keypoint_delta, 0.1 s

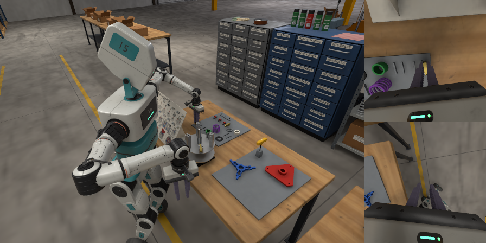R -35 761 577, 0 100 0, -96 0 -27, 30. L 70 978 1439, 1 100 0, -60 1 80, 11. Base. Camera 1789, -3 56 83, 100 5 0

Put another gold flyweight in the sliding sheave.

R500500500 L500481499506500491493500509 B500500500
